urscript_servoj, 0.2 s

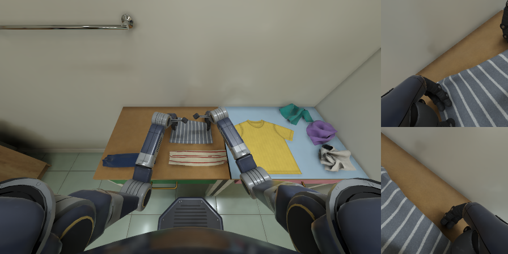R joints 9 30 -32 72 3 -64 24, 591 -108 797, -3 3 -100, 100 0 -3, 60, tips 15 9 124, 24 84 126, 7 85 126, -10 40 66, -21 39 59. L joints -8 22 -5 79 -3 -64 13, 569 99 800, 0 -7 -100, -100 3 0, 19, tips 15 -30 124, 24 -64 125, 6 -64 125, -10 -40 66, -21 -39 59. Torso joints 597. Base. Head 0 54. Camera 105 0 1448, 58 0 -81, 0 -100 0
servoj([0.1643, 0.5150, -0.5647, 1.2644, 0.0566, -1.1220, 0.4190]) # right
rq_move(95) # right
set_thumb([0.015, 0.009, 0.124]) # right
set_index([0.024, 0.084, 0.126]) # right
set_middle([0.007, 0.085, 0.126]) # right
set_ring([-0.010, 0.040, 0.066]) # right
set_little([-0.021, 0.039, 0.059]) # right
servoj([-0.1470, 0.3772, -0.0834, 1.3819, -0.0448, -1.1100, 0.2337]) # left
rq_move(205) # left
set_thumb([0.015, -0.030, 0.124]) # left
set_index([0.024, -0.064, 0.125]) # left
set_middle([0.006, -0.064, 0.125]) # left
set_ring([-0.010, -0.040, 0.066]) # left
set_little([-0.021, -0.039, 0.059]) # left
set_torso([0.597])
set_base([0.000, 0.000, 0.0000])
set_head([0.0016, 0.9508])

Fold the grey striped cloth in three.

servoj([0.1634, 0.5184, -0.5634, 1.2515, 0.0648, -1.1211, 0.4160]) # right
rq_move(87) # right
set_middle([0.006, 0.090, 0.127]) # right
set_ring([-0.010, 0.040, 0.065]) # right
servoj([-0.1473, 0.3685, -0.0838, 1.3701, -0.0459, -1.0930, 0.2349]) # left
set_little([-0.021, -0.039, 0.060]) # left
set_base([0.000, 0.000, 0.0001])
set_head([-0.0008, 0.9508])
